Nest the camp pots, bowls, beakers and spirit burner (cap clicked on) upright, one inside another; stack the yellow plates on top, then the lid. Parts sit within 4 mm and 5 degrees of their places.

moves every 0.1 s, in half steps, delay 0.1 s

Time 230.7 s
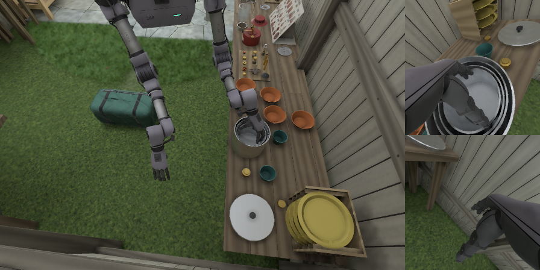C559 R446750349500600499515499401096t515488623i526605624m505606625r484606622l460602603e426674447 L559732390476597491420485558096t515512623i526394624m505394626r489460567l473463561e523685486

R455486483488504503500 L525482540501494494500t500488501i499508501m500508500
R431476476482506504500 L538478563502490491500t500489500i499509500m500510500
R414468471478508505500 L550478579503488487500t500489500i499509500m500510500
R406460471477508507500 L557486586505488485500t500489500i499510500m500511500
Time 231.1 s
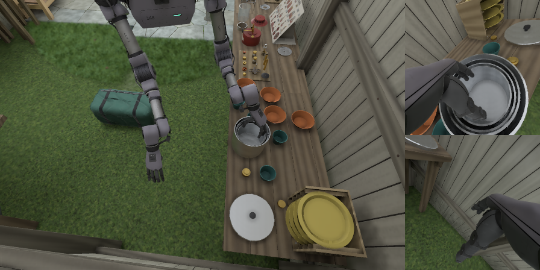C559 R435746344498599490512490401096t515488623i526605624m505606625r484606622l460602603e420677449 L565728399481598491417489554078t515498625i525405625m505404625r489460566l473463560e528685497

R402452472475506507500 L560498591505488485500t500489500i499510500m500511500
R405444477475506507500 L563514595505486485500t500489500i499511500m500508500
R411444486475504509500 L564526597505486485500t499490500i499510500m500508500
R414436488473504510500 L559540596505486487500t498491500i499511500m500509500
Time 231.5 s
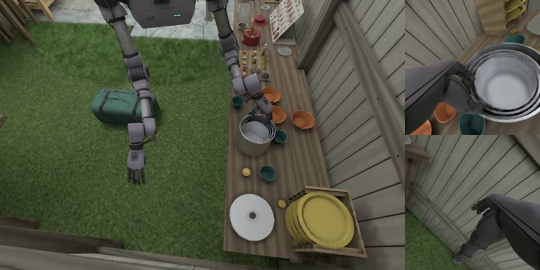C559 R414735338492596473508474404096t515488623i526605624m505606625r484606622l460602603e409681454 L578728417493599492412498547049t517482625i524418626m505419625r489460566l473463560e537681514

R416436498473502510500 L555554595505488487500t497493500i499511500m500510501
R423458533480500510500 L554570599508486488500t496498500i499505500m500506501
R432490576488500511500 L554590609509486486500t493494500i500505500m500503500
R518514498505500497500 L493502504500502500500t493487500i500504500m500499501
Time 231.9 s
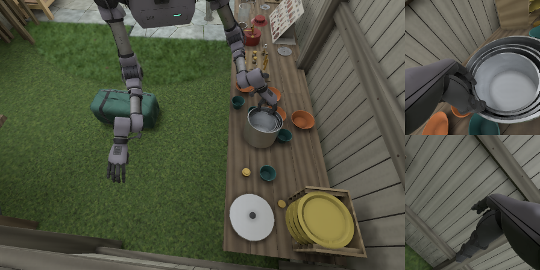C559 R398724339485589457510458410096t515488623i526605624m505606625r484606622l460602603e399685465 L589728431500600493408503540046t519494625i523429626m505437624r489460566l473463560e547673527

R540512457 Lt501486500
Lt501495500
Lt500495500
Lt500495499i500502499m500501499r500500499l500500499
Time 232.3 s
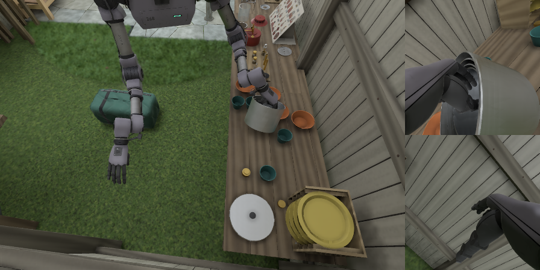C559 R402725335487591460509461408096t515488623i526606624m505606625r484606622l460602603e403683458 L587728428499600492409502542031t515479625i522433626m505433626r489460566l473463560e545676523

Lt500496500i500499500m500500499r500500499l500499500
Lt500498500i500499500m500499500r500501500
Lr500500501
hold
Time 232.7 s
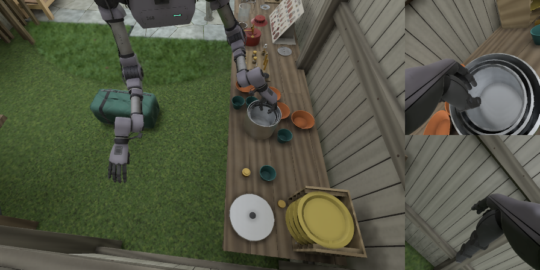C559 R402726336487591460509461408096t515488623i526606624m505606625r484606622l460602603e403683458 L586728429500600492409503542026t515474625i522433625m505433625r489460566l473462560e544676523

Ll500501500
hold
hold
hold
hold
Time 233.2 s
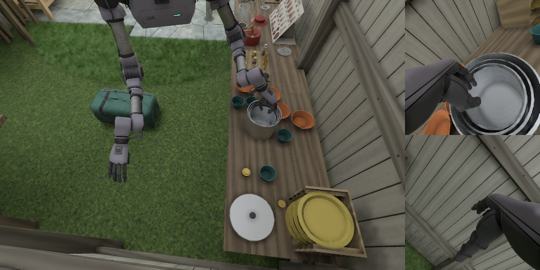C559 R402726337487591460509461408096t515488623i526606624m505606625r484606622l460602603e403683458 L586728429500600492409503542026t515474625i522433625m505432625r489460567l473463560e544676523

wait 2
R490504521500500502500 L494486493
R477508544499500504500 L489472486500500502500t500501500i500499500m500499500
R463512567497500505500 L486468483499504504500t500505500i500495500m500495500
R456512583495498505500 L488474482500508508500t500508500i501492500m500492500
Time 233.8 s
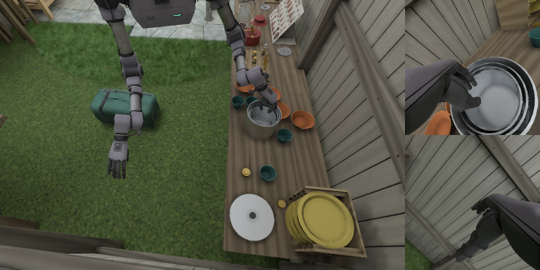C559 R397727345485590459510461409096t515488623i526605624m505606625r484606622l460602603e400686466 L584724426498600492410502543029t515475625i522431625m505431625r489460567l473463560e545677522

R456508591495496507500 L491482486498510511500t500510500i501490500m500490500
R457502597496496509500 L493486487498510511500t500511500i501489500m500489500
R460494599495496507500 L493488487498512511500t500511500i501489500m500489500
R464486602495494507500 L493488487496512511500t500512500i501489500m500489500
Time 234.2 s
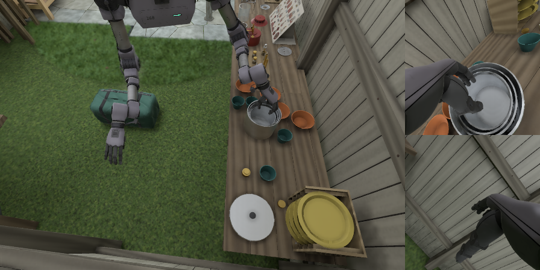C559 R388727364482588456515458411096t515488623i526606624m505606625r484606622l460602603e391688487 L582720423490599491413496549056t515488625i524417625m505417625r489460567l473463560e550674521

R472478600495492507500 L493490487497512513500t500511500i501490500m500489500
R479470601497492507500 L494490489499510513500t500511500i501490500m500490500
R484464597497490507500 L494488489498510511500t500510500i501491500m500491500
R488458597497490505500 L494490491498510509500
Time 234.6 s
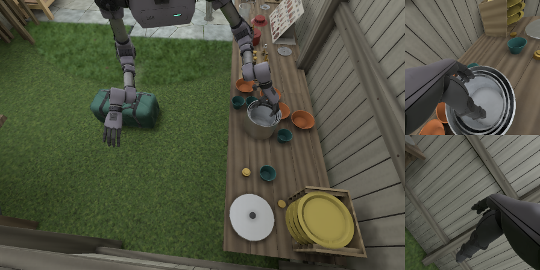C559 R383721385480585452523456413096t515488623i526605624m505606625r484606622l460602603e383683509 L581718421481598491418489556084t515503625i525404626m505404625r489460567l473463560e556670521

R493452591497488503500
R498446588497488503500 L500498498
R504440587497486503500
R510436584498486500500
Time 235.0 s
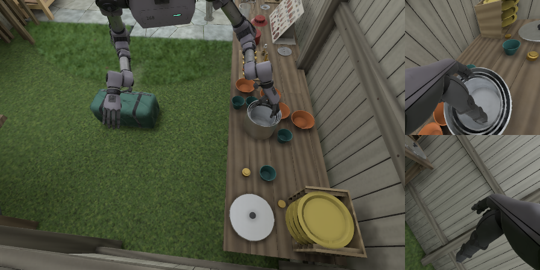C559 R383709404483584448531455416096t515488623i526606624m505606625r484606622l460602603e374672529 L580717420479597491420488558089t515506625i525401625m505401625r489460567l473463560e557669521

R514434577498486500500
R517436568498488498500
R515450550500490498500
R509464535500492498500
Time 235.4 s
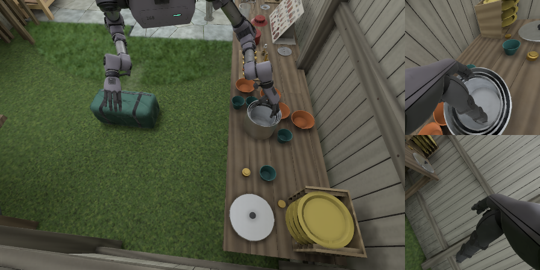C559 R386696419488583446538454420096t515488623i526605624m505606625r484606622l460602603e368659542 L580717420479597491420488558089t515506625i525401625m505401625r489460567l473463560e557669521

R506482517
hold
R502500500
hold
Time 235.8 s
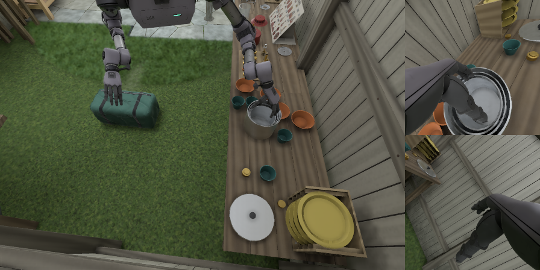C559 R387694421489583445539453421096t515488623i526605624m505606625r484606622l460602603e366656544 L580717420479597491420488558089t515506625i525401625m505401625r489460567l473463560e557669521

hold
hold
Lt500501499i500498499
Lt500508498i501489496m500494498r500500505l500500501
Lt500520492i502478488m500486494r500490528l501501514
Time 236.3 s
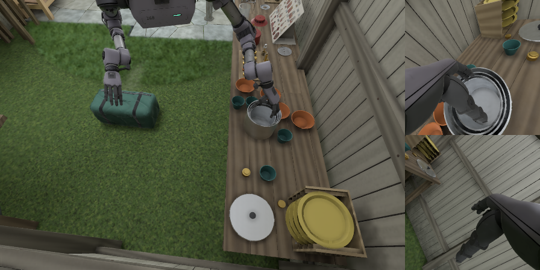C559 R387694421489583445539453421096t515488623i526605624m505606625r484606622l460602603e366656544 L580717420479597491420488558090t515506624i525400625m505401625r489460567l473463560e557669521

Lt501527486i503472482m500472485r497451546l496478540
Lt501523485i502481486m500473483r493415530l487436538
Li501488490l482415504
Lm500492493r496460491l486436481
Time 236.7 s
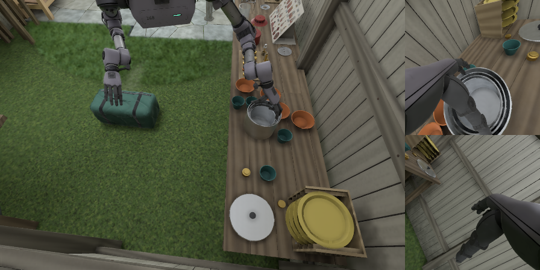C559 R387694421489583445539453421096t515488623i526605624m505606625r484606622l460602603e366656544 L580717420479597491420488558096t515535610i529372608m505372609r484395614l465420606e557669521

Lr498485492
Lt500501499r499491494l498493492
Lt500499500i500503503m500504504r500502503l501504505
Lt500495502i499507506m500507507r501508508l502508510
